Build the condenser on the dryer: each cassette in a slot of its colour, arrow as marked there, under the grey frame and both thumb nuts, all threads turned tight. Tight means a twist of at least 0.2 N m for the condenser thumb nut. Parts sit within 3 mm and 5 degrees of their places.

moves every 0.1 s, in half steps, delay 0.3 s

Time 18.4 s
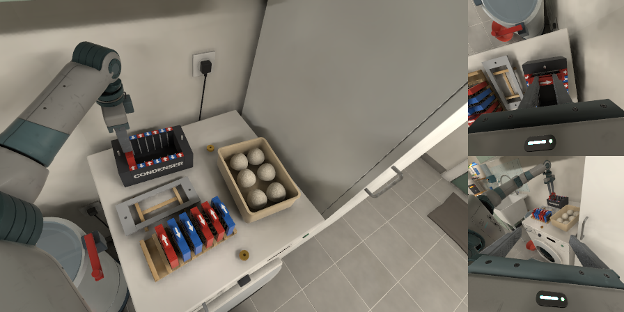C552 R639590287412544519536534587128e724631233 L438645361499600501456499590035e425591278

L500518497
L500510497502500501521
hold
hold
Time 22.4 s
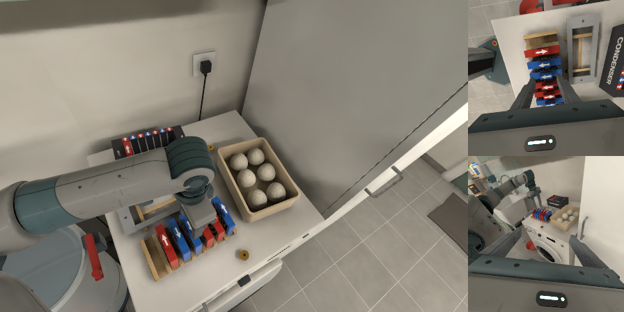C552 R639590286412544519536534587128e724630233 L493645304500600500446500584056e417592267

L498542496
L500534497
L500520497
hold
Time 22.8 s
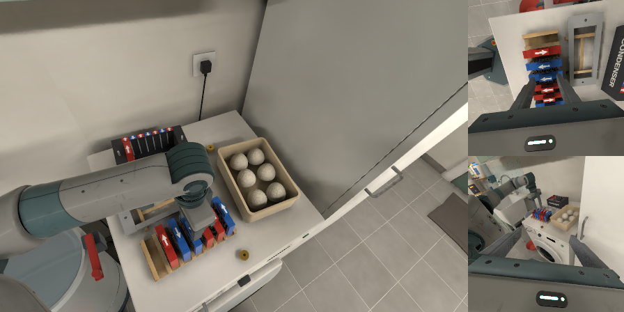C552 R639590286412544519536534587128e724631233 L492651304500600500445500584056e417595267

hold
L498500499500500500468
hold
hold
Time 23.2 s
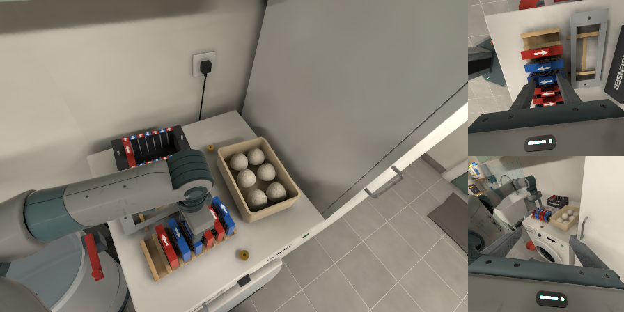C552 R639590286412544519536534587128e724630233 L492654304500600500445500584056e417596267

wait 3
L498488499
L498472499
L498436499
L500402497
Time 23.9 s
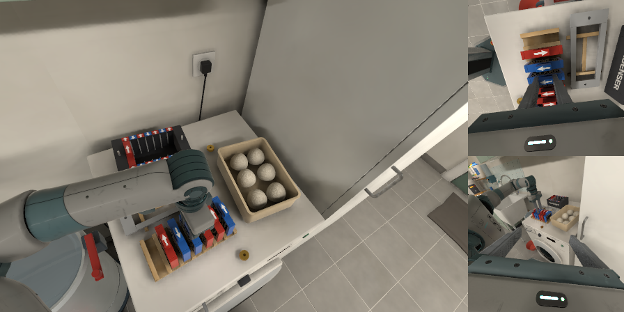C552 R639590286412544519536534587128e724630233 L492654304500600500445500584035e417596267

L498376499
L495368503
L478390524e509438505
L459420547500504503500e499446494
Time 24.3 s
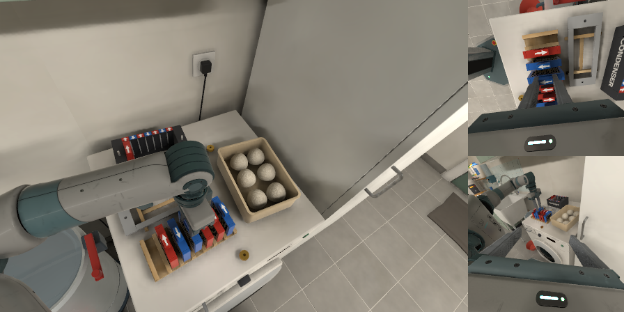C552 R639590287412544519536534587128e724631233 L492646304500600500445500584035e417592267

L435454574e496462489
L419476594503506503500
L407490608505506504500
L402496614505508504500
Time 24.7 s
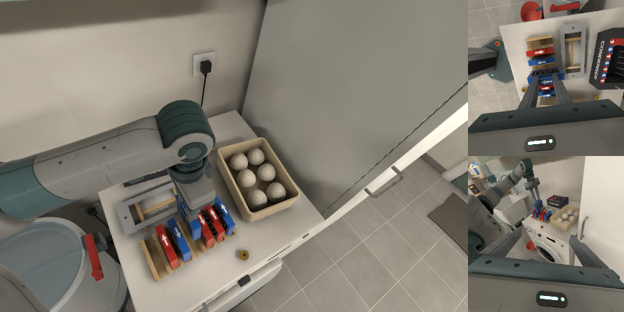C552 R639590286412544519536534587128e724631233 L490628308500600500446500584035e418583268

L401500615505508504500
L401500615505506504500
L402500614506506505500
L402500614506506505500e525494533
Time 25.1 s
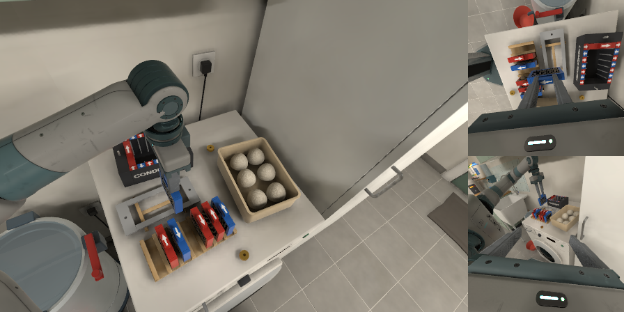C552 R639590286412544519536534587128e724631233 L477625324499600501449499586035e418581267

L402502614506508505500
L402500614
L411502603505506504500
L425504586505506504500
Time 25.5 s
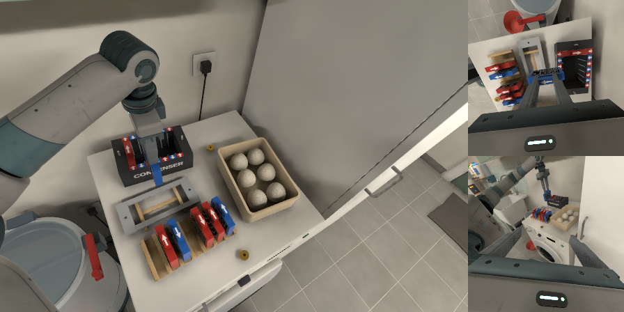C552 R639590286412544519536534587128e724631233 L461625342498600502452497588035e420582271

L451512558
L471516533
L487516513
L495512503
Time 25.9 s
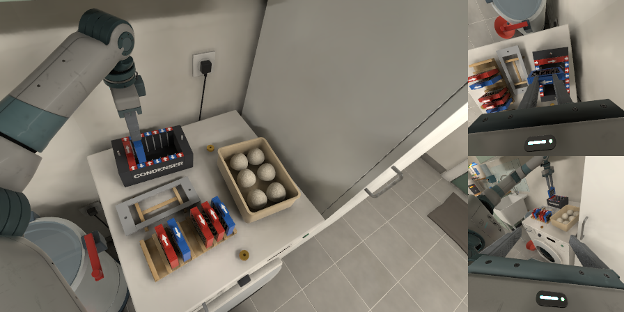C552 R639590287412544519536534587128e724631233 L447626359497600504455495589035e426581278

hold
hold
hold
hold
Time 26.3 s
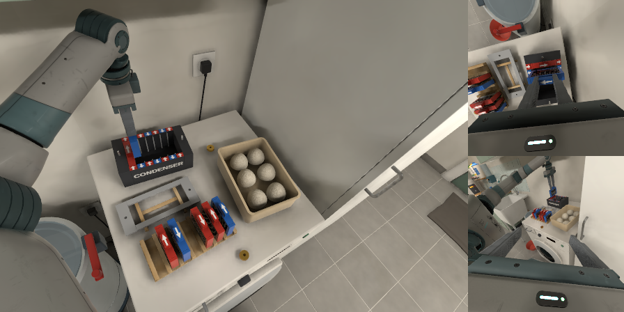C552 R639590286412544519536534587128e724631233 L444628364496600505456494590035e428582279

L503504497503500500500
L504510498
L504518495
L503522497501500498500
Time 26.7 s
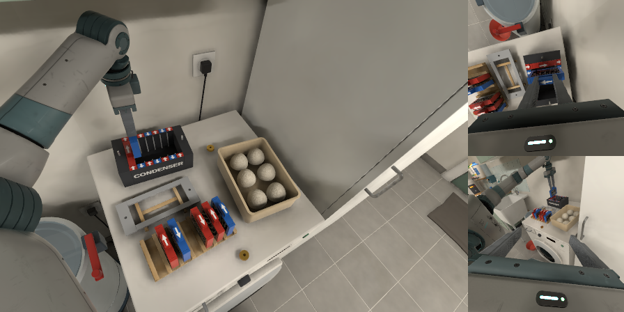C552 R639590286412544519536534587128e724631233 L444629364496600505456493590035e428582280

L502524494
L502524494
L502524491
L502522491
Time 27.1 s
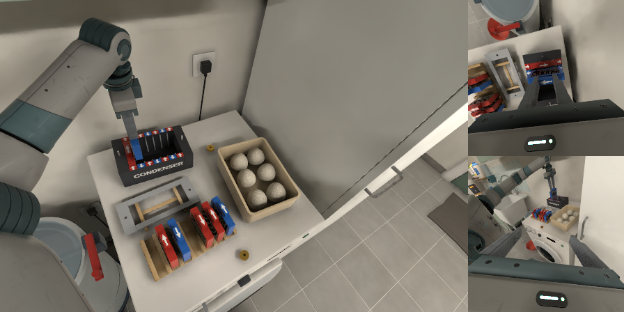C552 R639590286412544519536534587128e724631233 L444632364496600507456493590035e427584279

L502522494498500499500
L501524498497500497500
L499534502493500497500
L496542505491500495500e516512518
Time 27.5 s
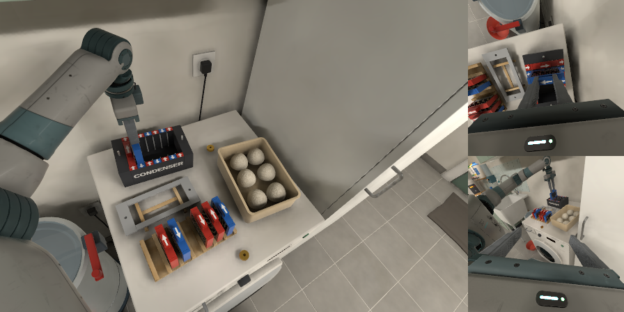C552 R639590286412544519536534587128e724631233 L445636363497600507456493590035e425586278

L497552503491500495500
L497558503493500497500
L499558502
L500554500
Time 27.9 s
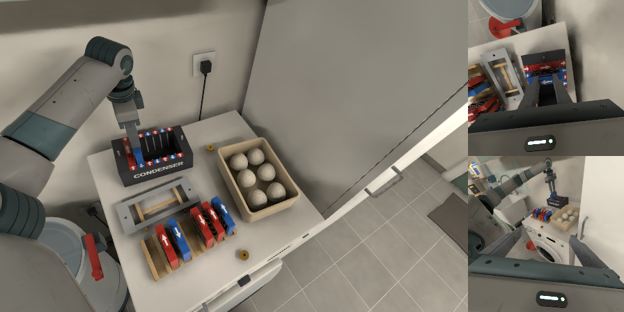C552 R639590287412544519536534587128e724631233 L444643364499600502456497590035e427588280

L500542500
L501530498
L501518498
L501510498501500498521
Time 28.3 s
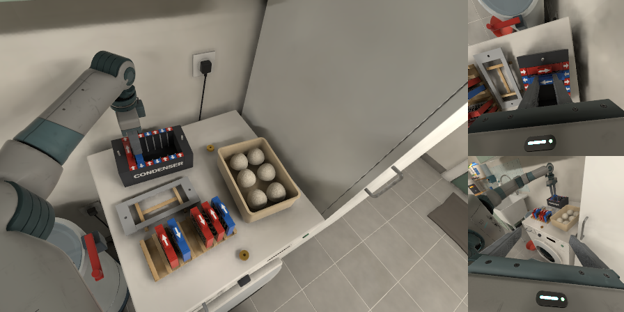C552 R639590286412544519536534587128e724631233 L444652364499600500456500590035e428592280

hold
hold
L500502497500500500500
hold
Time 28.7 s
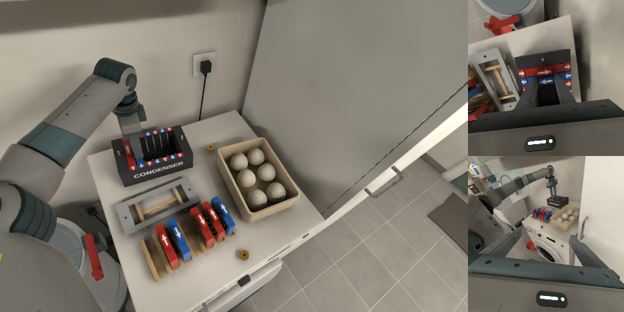C552 R639590286412544519536534587128e724631233 L444654364500600501456499590056e428593280

hold
L500482497
L501460496
L505436484
L515424466500498500500
L530440434500496500500e469474462
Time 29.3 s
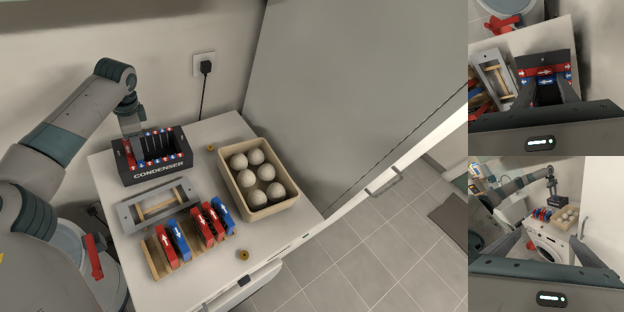C552 R639590287412544519536535587128e724631233 L444653364500600500456500590056e428593281

L543464409500496500500
L554486386500494500500
L560494376498494499500
L561498371498494499500
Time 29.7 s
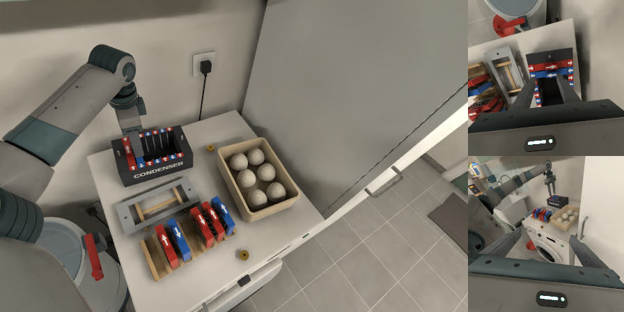C552 R639590286412544519536534587128e724631233 L447643358499600501455499589056e425589278

L562500370498494499500
L562500370498494499500e462502438
L565500370498494499500e469498446
L565500370497492497500e472496449
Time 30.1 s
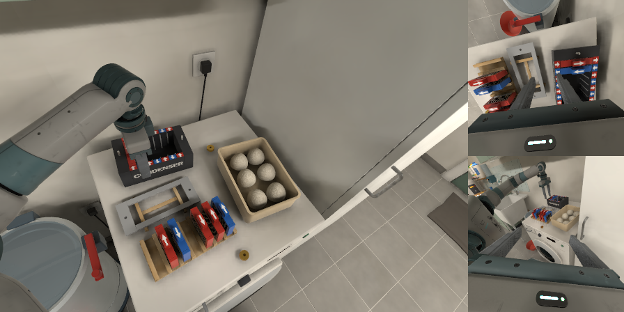C552 R639590286412544519536534587128e725630233 L456642340499600501453498588056e417589267

L563502368
L563502368497494497500
L562500373498494499500
L554502389498494499500
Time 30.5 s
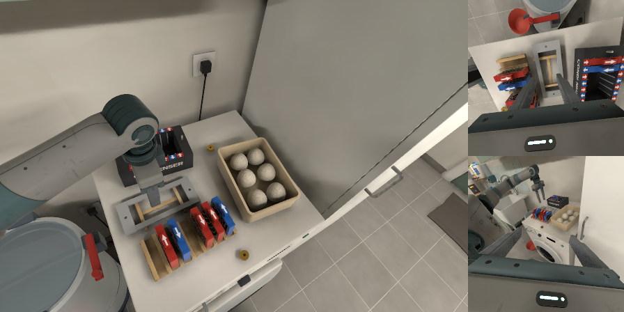C552 R639590286412544519536534587128e724630233 L466642319499600502449498586056e411589257

L543506412
L528512440497496497500
L516516467
L507514485
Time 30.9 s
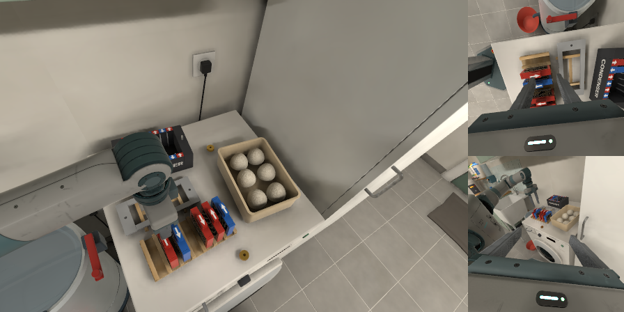C552 R639590286412544519536534587128e724631233 L476643299499600502446498584056e408589250

L502510494
L500506497
hold
hold
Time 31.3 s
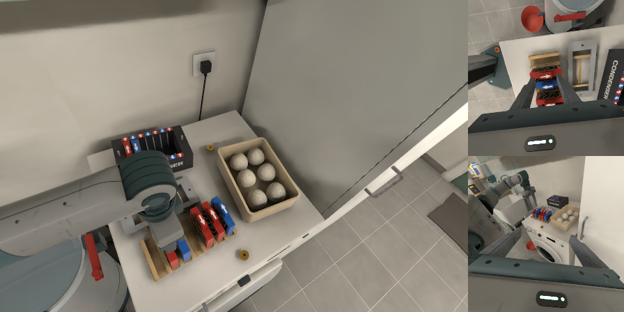C552 R639590287412544519536534587128e724631233 L478645295500600500445500584056e408590250

hold
L500506497
L498514496
L498530496
L497542497
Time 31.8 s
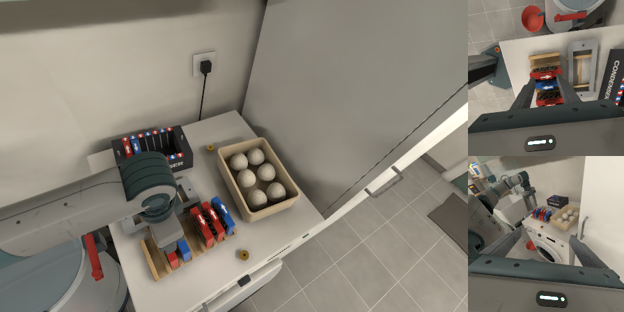C552 R639590286412544519536534587128e724631233 L478646295500600500445500584056e408591250

L498542499
L498532499
L498518499
L500508497
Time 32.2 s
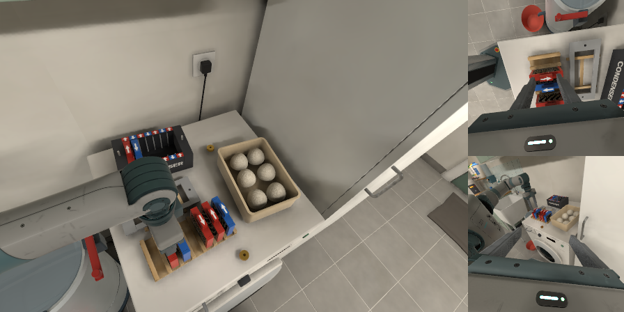C552 R639590286412544519536534587128e724631233 L478650295500600500445500584056e407592249

hold
L500500497502500501468
hold
hold
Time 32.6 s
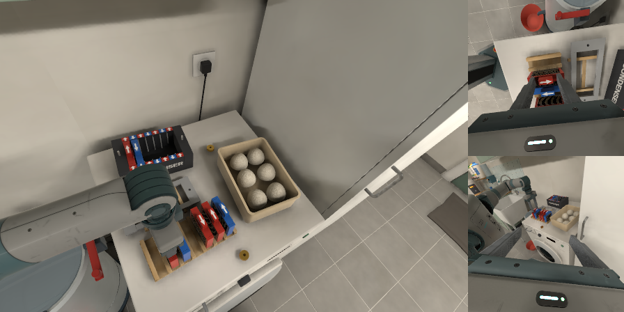C552 R639590286412544519536534587128e724631233 L478654295500600500445500584056e407594249

hold
hold
hold
L498488499
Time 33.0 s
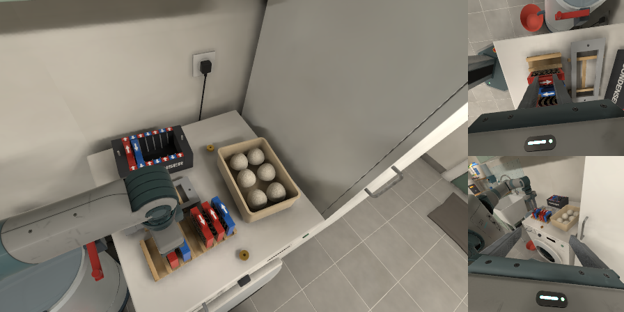C552 R639590286412544519536534587128e724631233 L478654295500600500445499584035e407594249

L498472499
L500436500e502468504
L500402500
L500374500
L496368505
L487390528500502500500
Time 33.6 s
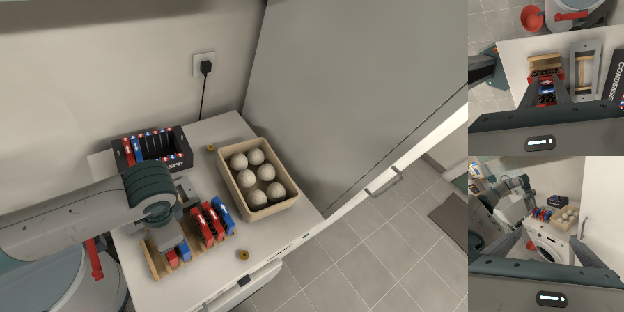C552 R639590286412544519536534587128e724631233 L478646295500600501445499584035e407590249

L476420558500504500500
L462454591502506501500
L452478616503506503500
L445492631505506504500e523496545
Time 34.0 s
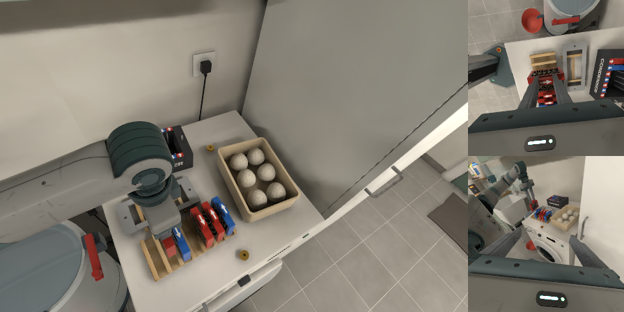C552 R639590286412544519536534587128e724631233 L477628299500600501446499584035e409584252

L443498637505506504500
L442500638505508504500
L442500638505508504500
L441500640506508502500
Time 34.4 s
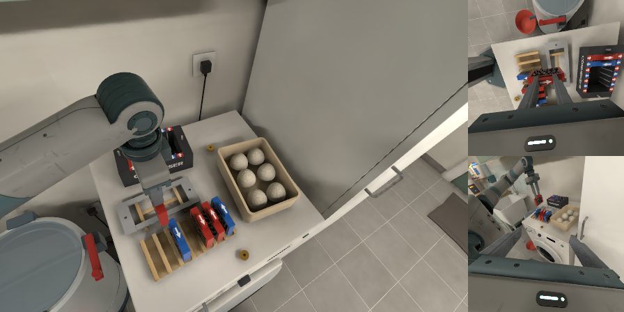C552 R639590287412544519536534587128e724631233 L469625318499600501449499586035e413583259

L441500640507506503500
L441500640507506503500
L443502637506506505500e559488574
L447502625505506504500
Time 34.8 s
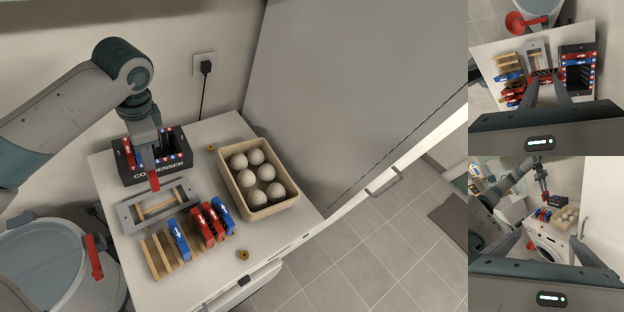C552 R639590287412544519536534587128e724631233 L461625338499600502452497588035e417583267

L455504606505506504500
L468512572505504504500
L481516539
L490518515
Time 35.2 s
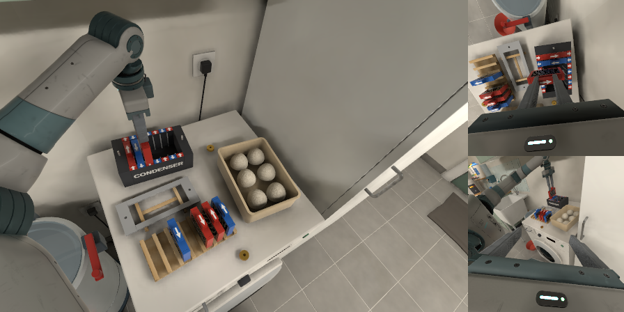C552 R639590287412544519536534587128e724631233 L452626361498600504456495590035e428581280

L496512505
hold
hold
hold
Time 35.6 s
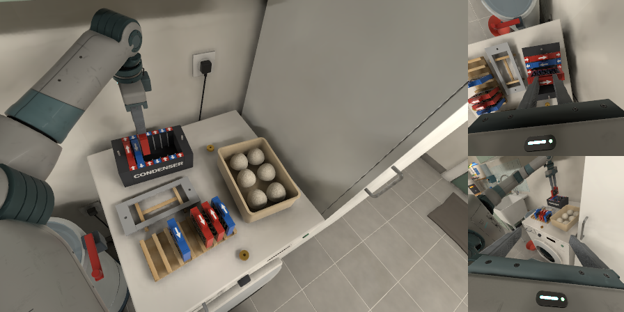C552 R639590286412544519536534587128e724631233 L450628366497600506457493590035e430582283

hold
L498504496
L498510493
L498518493
L499522494
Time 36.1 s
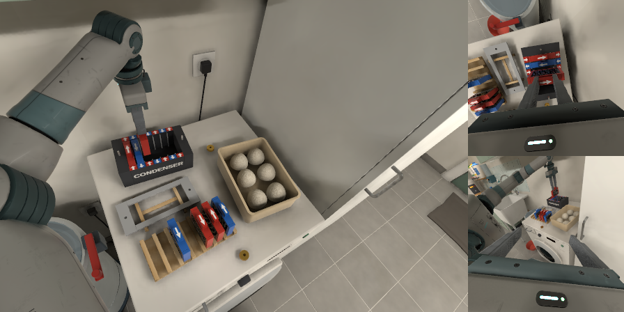C552 R639590286412544519536534587128e724631233 L450629367497600506457493590035e430582283

L501524493
L501524493
L502524491
L502522491
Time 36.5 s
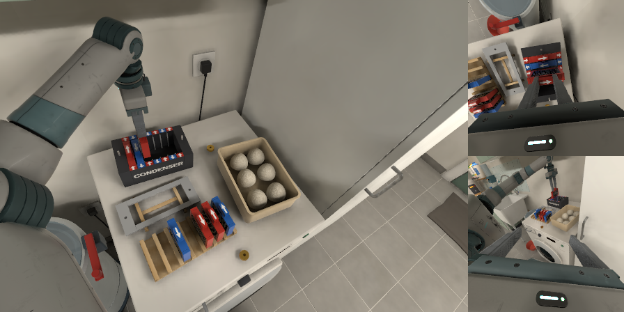C552 R639590286412544519536534587128e724631233 L449632366497600506457493590035e430584282

L502522494
L498526499497500497500
L497534503493500497500
L496542505488500496500
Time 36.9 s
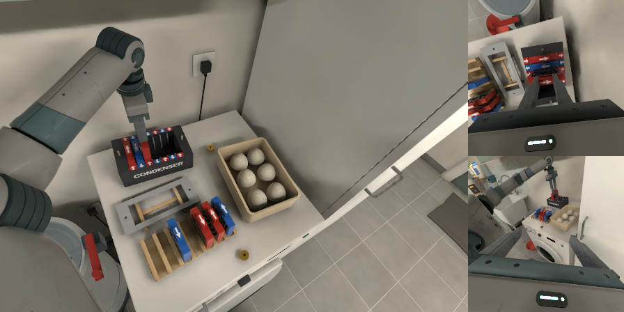C552 R639590286412544519536534587128e724631233 L450636365497600506457493590035e429586281

L497552503490500497500
L499558502
L497558500497500497500e508524506
L498554499e503520505
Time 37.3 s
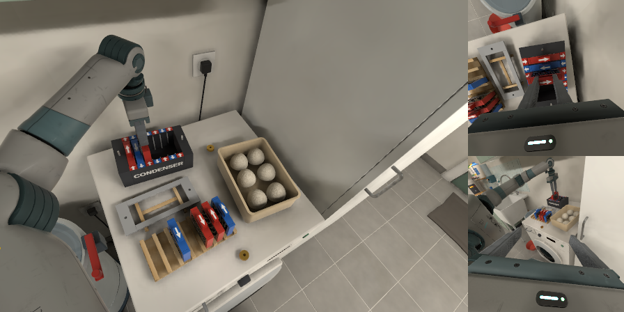C552 R639590286412544519536534587128e724631233 L449642366498600502456497590035e430588282

L498542499
L498530499
L500518497
L500510497502500501521
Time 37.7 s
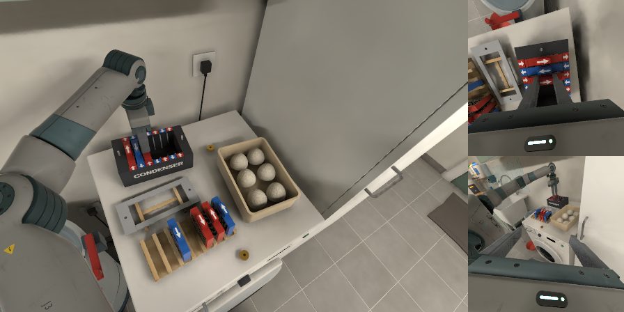C552 R639590286412544519536534587128e724631233 L449651366500600500456500590035e431592284

hold
L500504497
hold
hold
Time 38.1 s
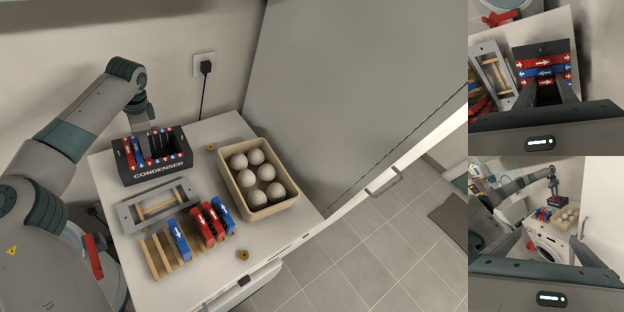C552 R639590286412544519536534587128e724631233 L449654366499600500456499590056e430594283

hold
L500484497
L501464496500500500500
L507436485
L516424467500498500500
L532438438
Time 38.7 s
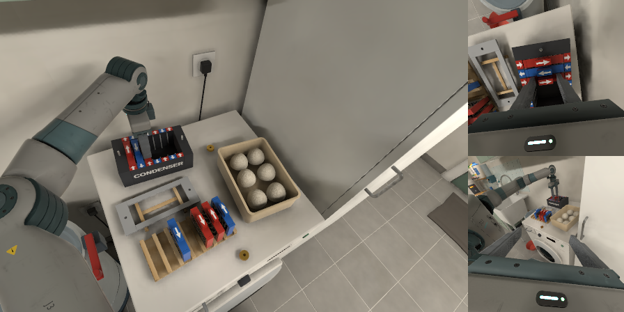C552 R639590287412544519536535587128e724631233 L449653366499600500456500590056e431594283

L545464410500496500500
L556484390500494500500e450500441
L562494380498494499500e451502440
L565498375498494499500e457502445
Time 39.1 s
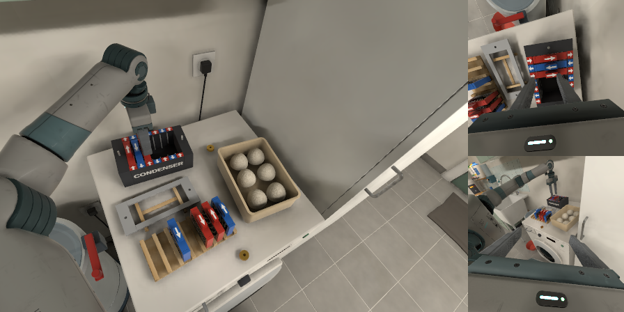C552 R639590286412544519536534587128e724631233 L453643361499600500456499590056e428590281

L565500372498494499500e460500444
L568500372498494499500
L568500372497492497500
L568498372
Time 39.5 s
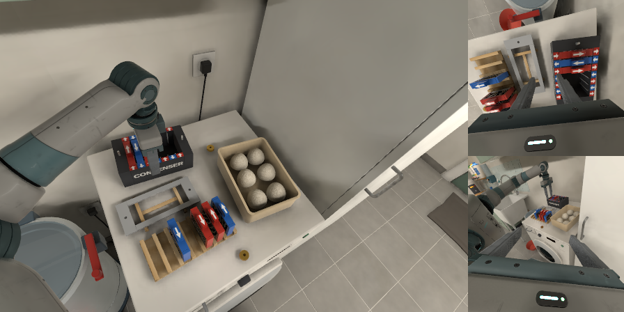C552 R639590286412544519536534587128e724631233 L463642340499600501452498588056e419590269

L565498372497494497500
L565500372498494499500
L564500377498494499500
L557504392498494499500
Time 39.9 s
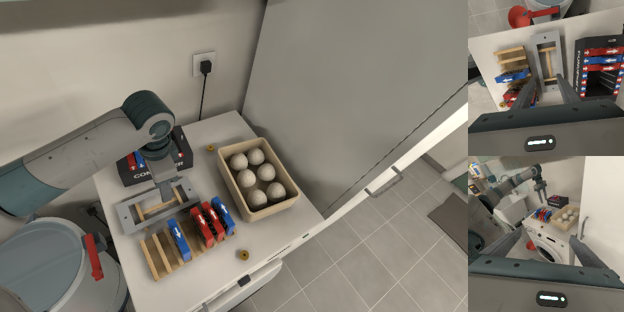C552 R639590286412544519536535587128e724631233 L474642321499600501449499586056e414590262

L545506413
L528512443
L515516469497498497500
L507514485
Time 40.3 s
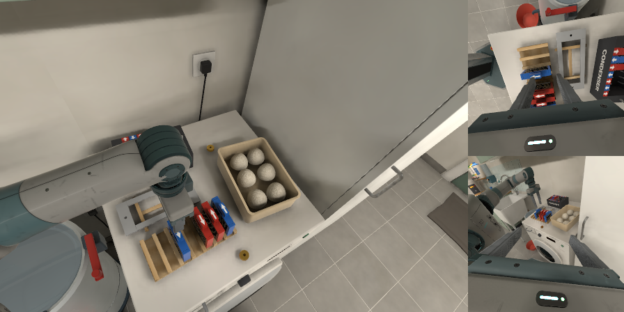C552 R639590286412544519536534587128e724631233 L482643305499600501447498585056e413590260

L502510494
L501506496
L500502497
hold
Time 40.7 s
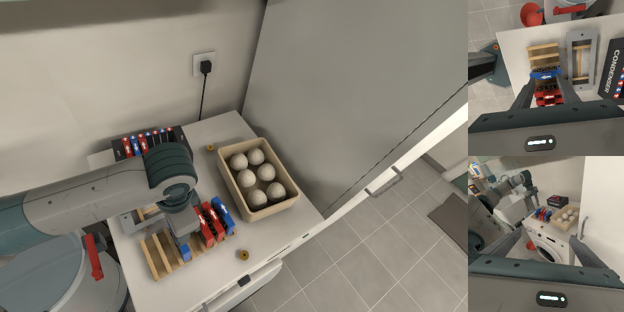C552 R639590287412544519536534587128e724631233 L485645299500600500446500584056e412591259

hold
L498506499
L498514499
L498530499e497510497
L500542497e497510497
L500542497e498514496
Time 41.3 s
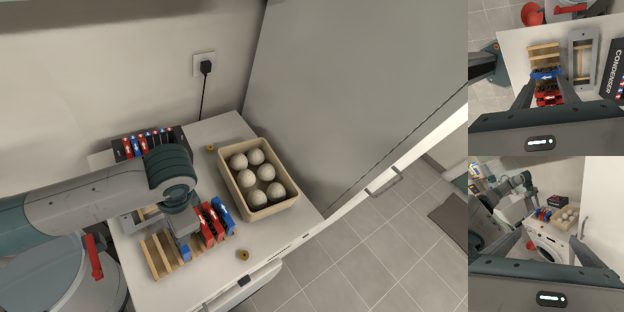C552 R639590286412544519536534587128e724631233 L485646299500600500446500584056e412592259

L500532497
L498518499
hold
hold
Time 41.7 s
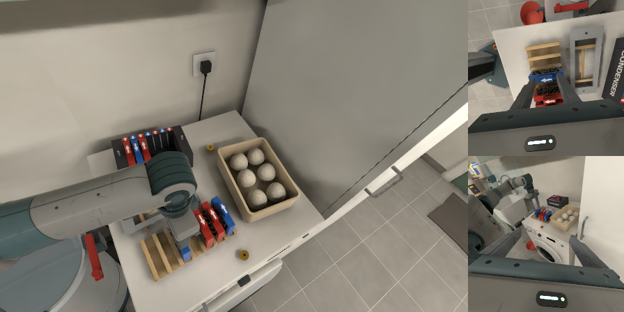C552 R639590286412544519536534587128e724630233 L485652299500600500446500584056e412594258

L501500498501500498468
hold
hold
L498500499
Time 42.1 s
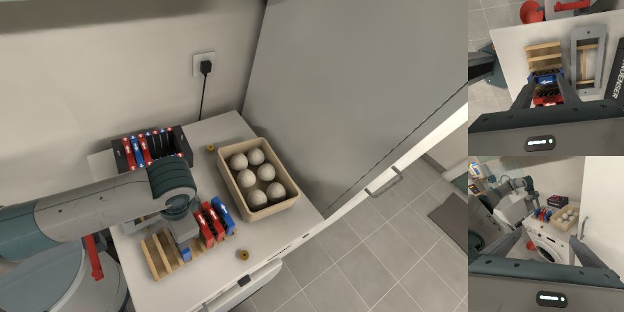C552 R639590286412544519536534587128e724631233 L485654299500600500446500584056e412594258

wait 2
L498488499
L498472499
L500438497
L500404497
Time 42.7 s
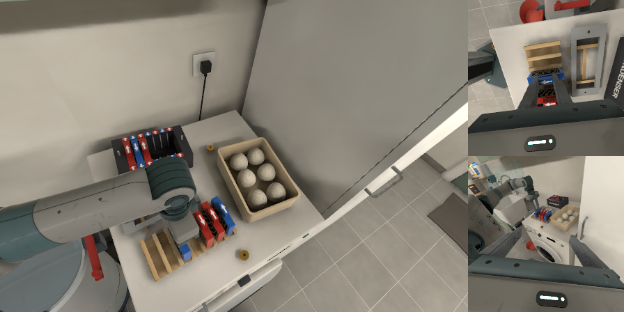C552 R639590286412544519536534587128e724631233 L485654299501600500446500584035e411594258

L500376500
L498368506
L489388527500502503500
L474418554e515464523
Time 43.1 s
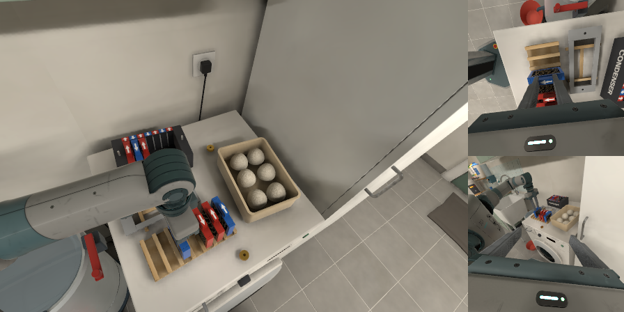C552 R639590287412544519536534587128e724631233 L485646299501600500446500584035e412591258

L461454587503504503500e517478524
L449476610503506503500
L442490625505508504500e520492532
L438496633e523484535
